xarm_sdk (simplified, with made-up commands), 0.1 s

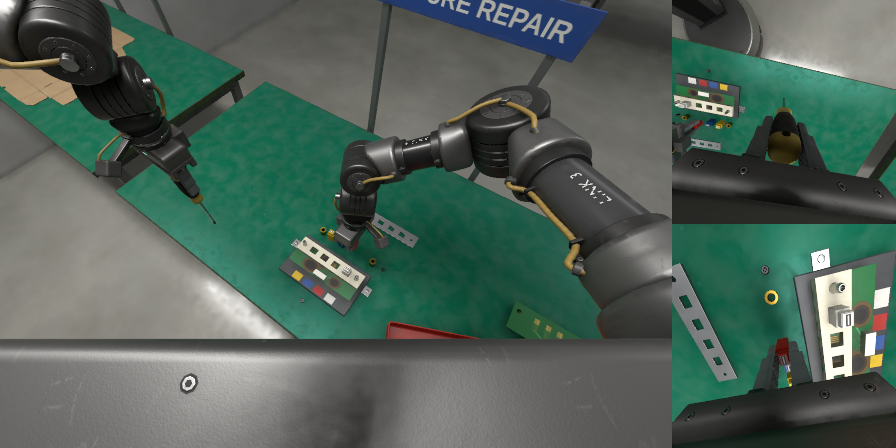R 456 -46 837, 0 0 -100, -81 58 0, 15. L 471 301 1074, -1 0 -100, 60 80 0, 32. Base. Head 0 60. Camera 117 0 1527, 50 0 -87, 0 -100 0
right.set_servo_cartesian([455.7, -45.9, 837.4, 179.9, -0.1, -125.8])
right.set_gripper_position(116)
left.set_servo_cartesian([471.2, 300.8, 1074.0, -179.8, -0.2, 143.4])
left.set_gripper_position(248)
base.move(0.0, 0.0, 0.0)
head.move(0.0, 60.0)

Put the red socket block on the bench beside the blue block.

right.set_servo_cartesian([456.8, -46.8, 819.3, 180.1, 0.0, -125.8])
right.set_gripper_position(70)
left.set_servo_cartesian([471.1, 300.9, 1074.2, -179.7, -0.2, 143.4])
left.set_gripper_position(0)
base.move(0.1, 0.0, 0.0)
